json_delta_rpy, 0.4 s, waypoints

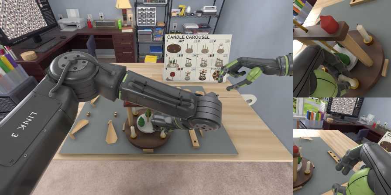R 472 -283 239, -2 55 -83, 72 59 37, 24, tips 15 27 124, 24 66 125, 6 66 125, -10 40 66, -21 39 60. L 382 -69 90, 2 1 -100, -71 -71 -2, 5, tips 15 -37 124, 24 -57 125, 6 -57 125, -10 -43 56, -22 -42 51. Base. Head 0 42. Camera 106 -3 500, 74 0 -67, 0 -100 0

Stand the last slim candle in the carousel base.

{"right": {"position": {"x": -0.1, "y": 0.1, "z": 0.1}, "thumb": {"thumb_x": 0.0, "thumb_y": -0.6, "thumb_z": 0.0}, "index": {"index_x": 0.0, "index_y": 0.6, "index_z": 0.1}, "ring": {"ring_x": 0.0, "ring_y": 0.1, "ring_z": -0.6}, "little": {"little_x": 0.7, "little_y": 0.1, "little_z": -0.7}}, "left": {"position": {"x": 0.1, "y": -0.1, "z": -0.8}, "rotation": {"roll": 0.0, "pitch": 0.1, "yaw": 0.0}, "grip": 0.16, "thumb": {"thumb_x": -0.1, "thumb_y": 6.7, "thumb_z": 0.2}, "index": {"index_x": 0.0, "index_y": -6.6, "index_z": 0.1}, "middle": {"middle_x": 0.0, "middle_y": -6.9, "middle_z": 0.2}, "ring": {"ring_x": -0.1, "ring_y": 0.4, "ring_z": 0.9}, "little": {"little_x": 0.6, "little_y": 0.7, "little_z": 0.1}}, "base": {"forward": 0.0, "left": -0.1, "turn_left": 0.0}}
